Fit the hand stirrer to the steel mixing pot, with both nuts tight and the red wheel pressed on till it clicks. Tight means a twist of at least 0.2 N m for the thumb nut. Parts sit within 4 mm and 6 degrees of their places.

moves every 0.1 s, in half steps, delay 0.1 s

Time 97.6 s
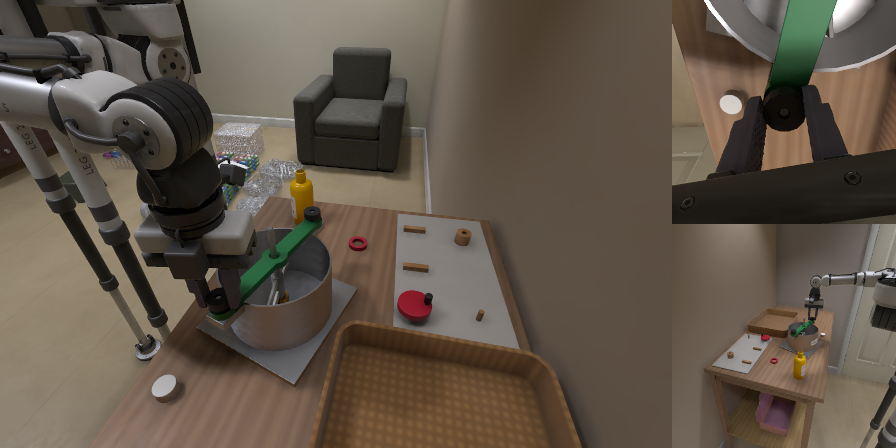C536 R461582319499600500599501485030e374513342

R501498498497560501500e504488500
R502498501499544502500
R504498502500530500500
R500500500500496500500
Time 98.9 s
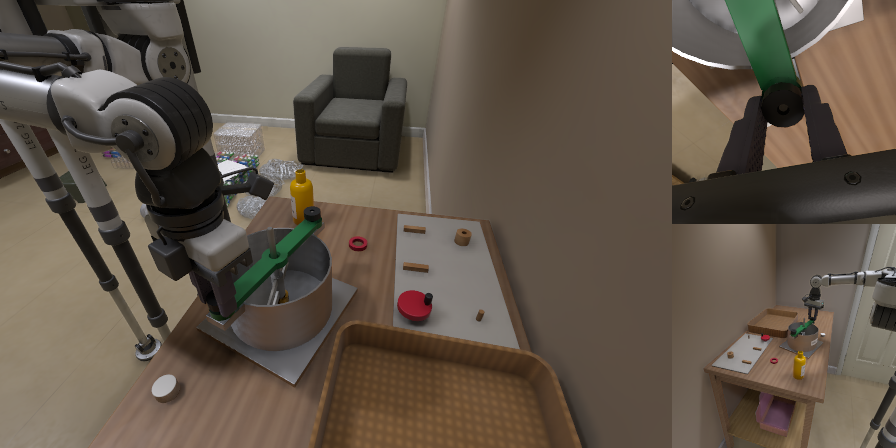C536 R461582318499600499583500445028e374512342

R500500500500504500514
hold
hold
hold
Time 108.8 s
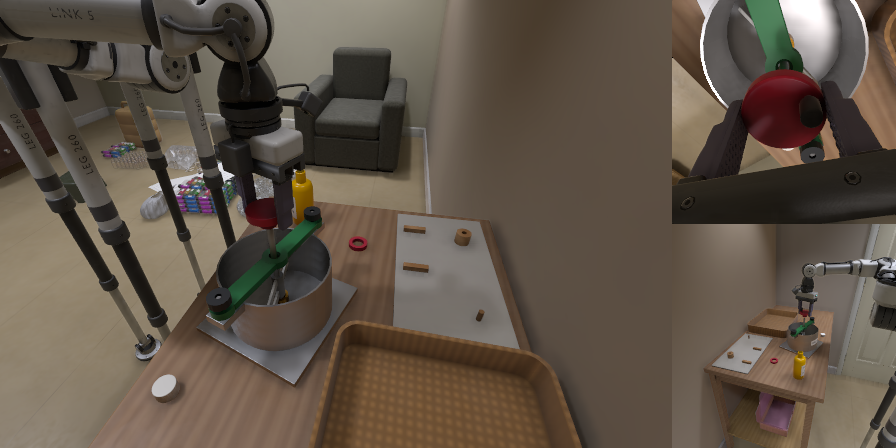C536 R475566343499600500583500444056e384502341

R500510500
R500512500
R500512500
R500510500
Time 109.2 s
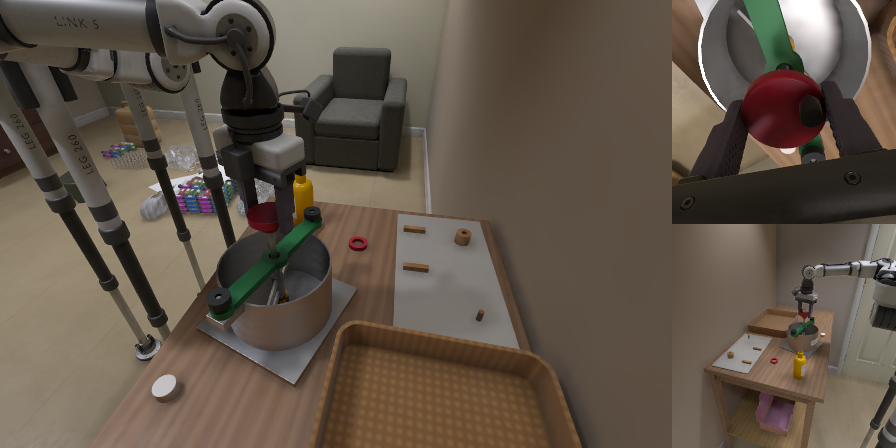C536 R475568343499600500583500444056e384503341

R500508500
R500510500
R500510500
R500510500
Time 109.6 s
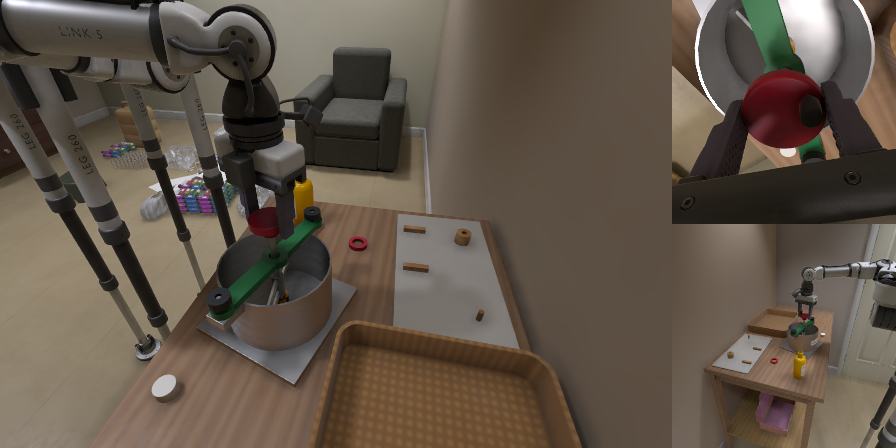C536 R475570343499600500583500444056e384504340

R500510500
R500514500
R501518498
R499522497e503502499
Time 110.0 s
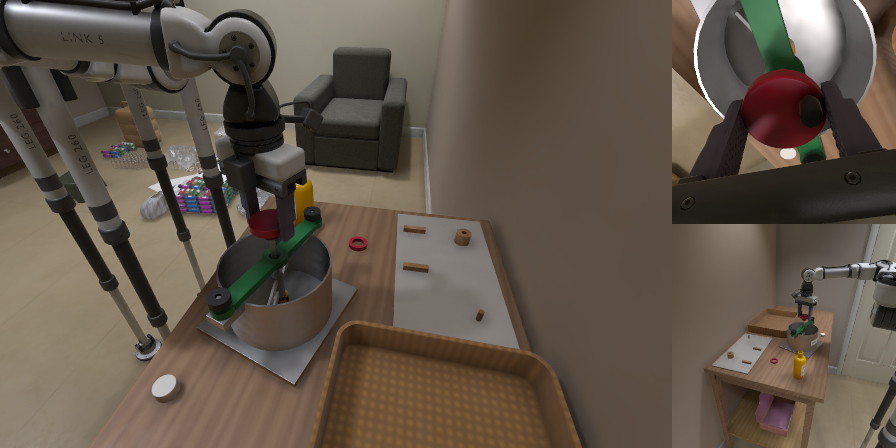C536 R475571344500600500583500444056e384505340

R498524499
R498526499
hold
hold
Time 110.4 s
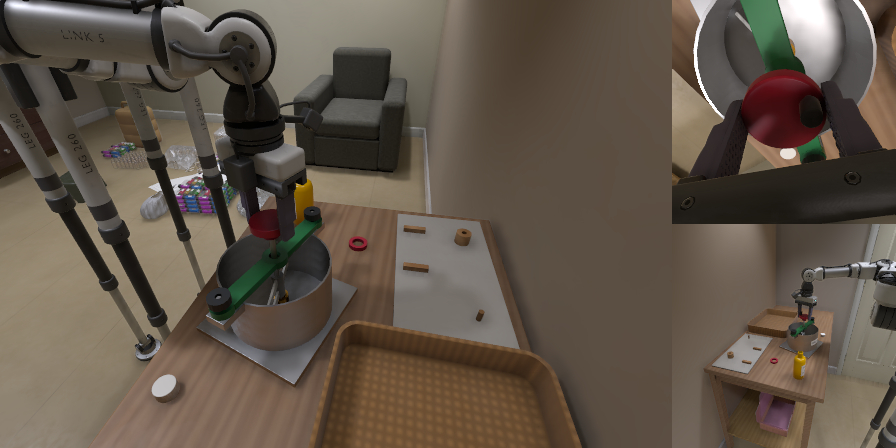C536 R475571344500600500583500444056e384504340

R499530497
R499534497
R498534499
hold
hold
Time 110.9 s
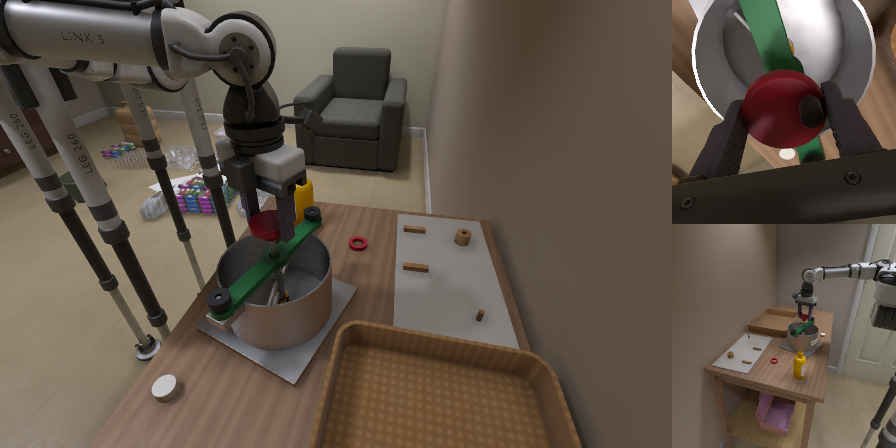C536 R475571343500600499583500444056e384504340

R498526499
R498518499
R498512499
R498504499
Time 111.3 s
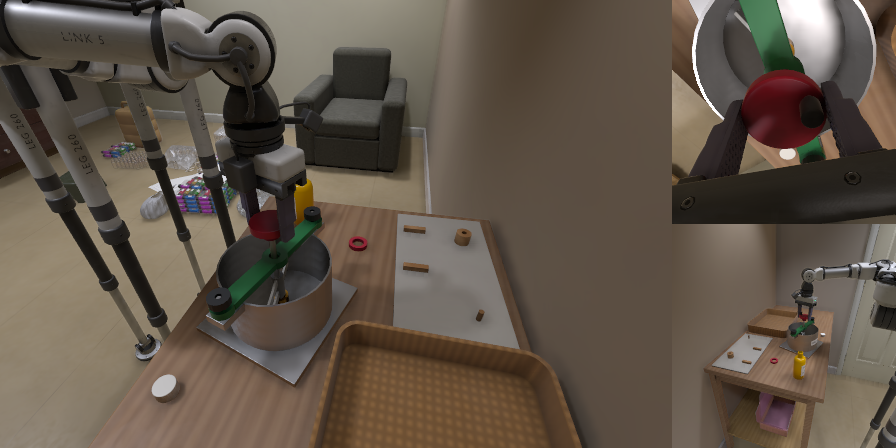C536 R475571343500600500583500444056e384504340

R500498500
R500492500
R500490500
hold
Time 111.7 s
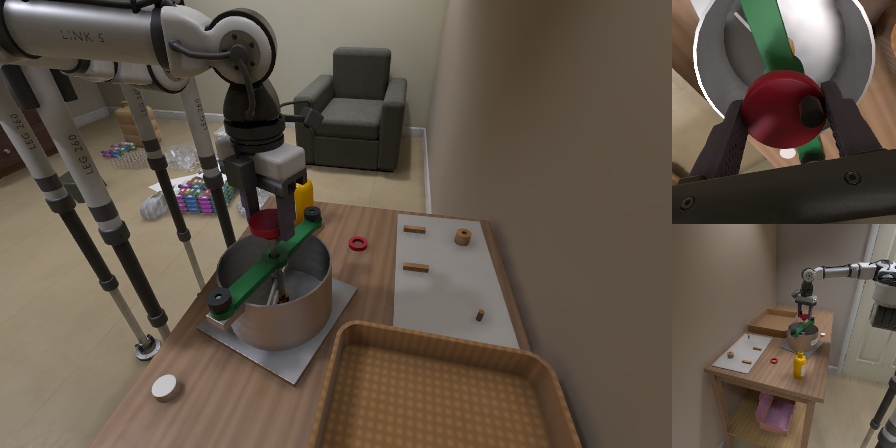C536 R475570343500600500583500444056e384504340

hold
hold
R498502499499500502500
R498506499
R498508499
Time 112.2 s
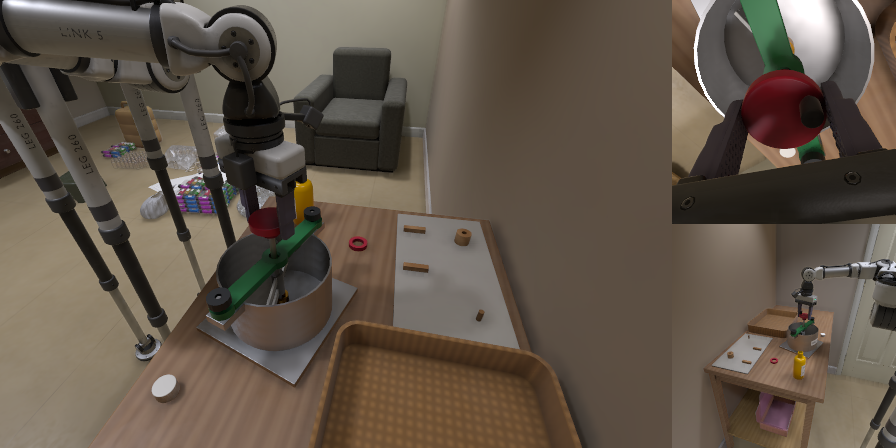C536 R475570343500600500583500444056e384504340

R500508500
hold
hold
hold
R498502499500500500522
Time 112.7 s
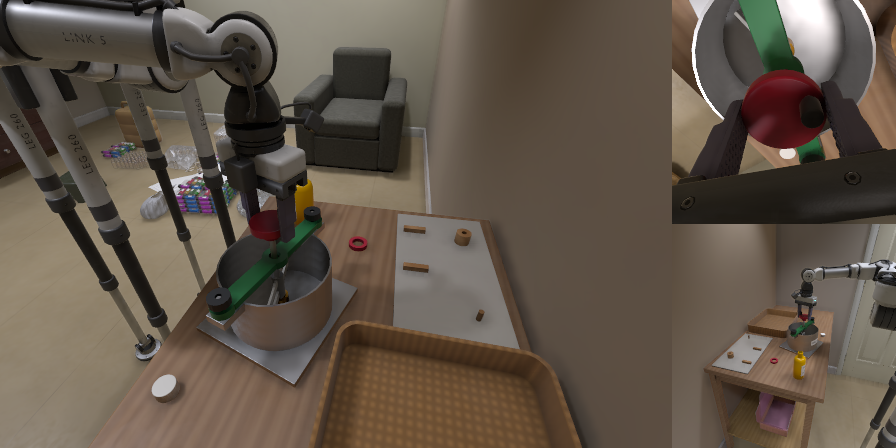C536 R475571343499600499583500444056e384504340

hold
hold
hold
hold
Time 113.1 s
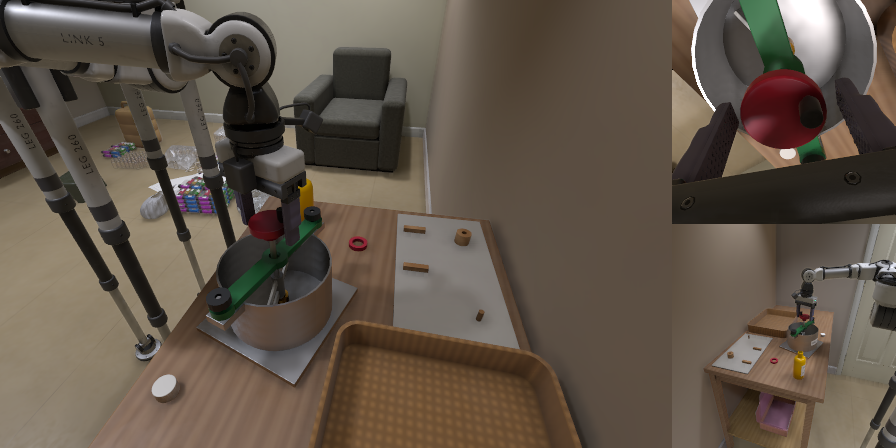C536 R475571343500600500583500444078e384505340

hold
R500492500
R500480500
R499466502e501478507
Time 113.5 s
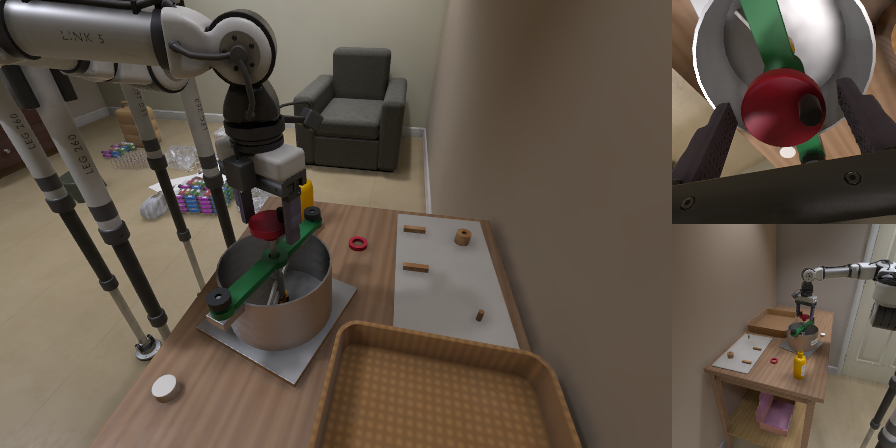C536 R475569343499600499583500444078e384504340

R499452502
R495444504
R490440510
R488448514
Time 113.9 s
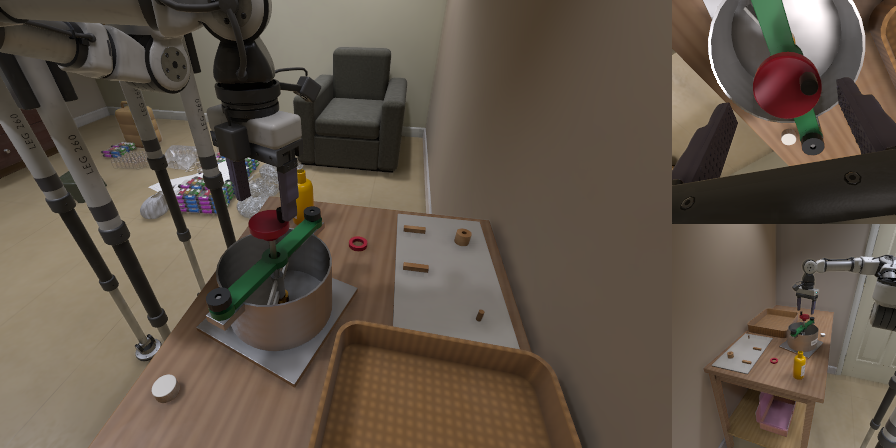C536 R473558344500600499583500444078e382498343

R489460517
R491474511e496506500
R494486506e499520493
Re501518494
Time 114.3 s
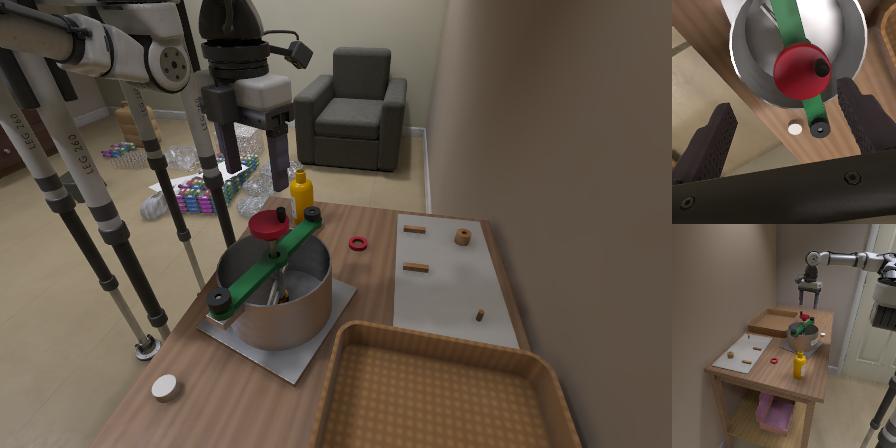C536 R472551347500600499583500444078e381498343

R499500502
hold
hold
hold
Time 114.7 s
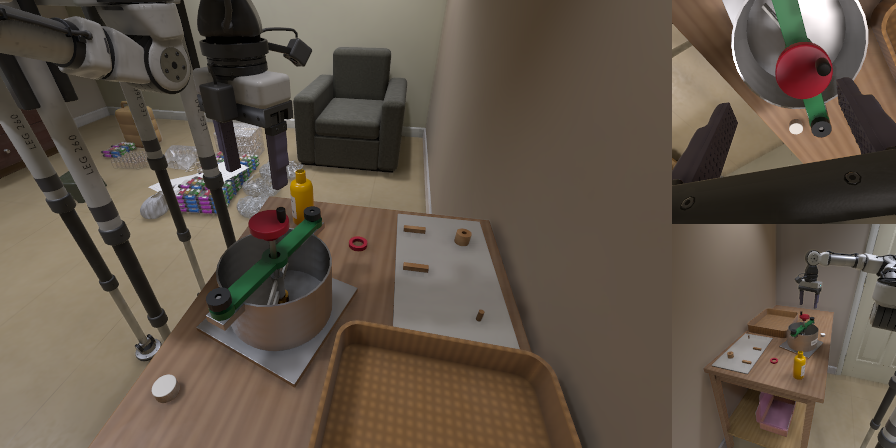C536 R471551347500600499583500444078e381499343

hold
hold
hold
hold
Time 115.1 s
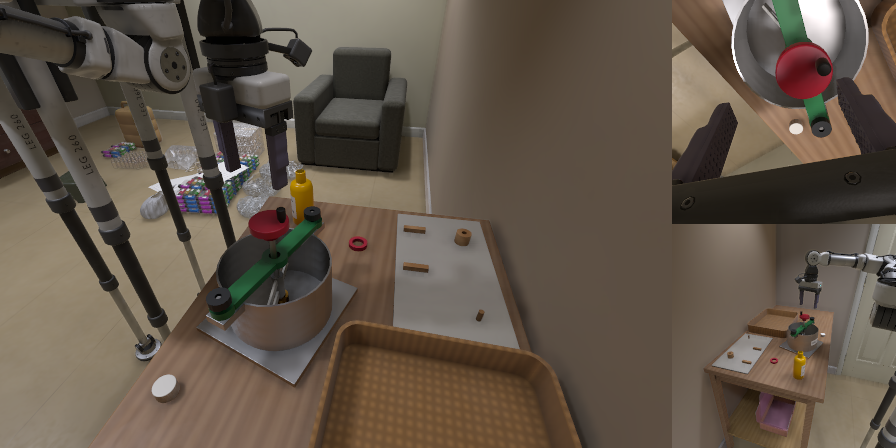C536 R471551347499600499583500444078e381499343

hold
hold
hold
hold
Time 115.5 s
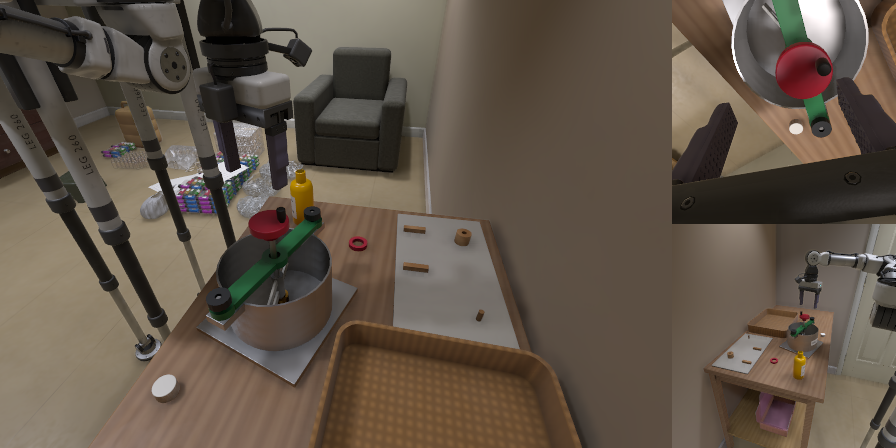C536 R471551347499600499583500444078e381499343

done
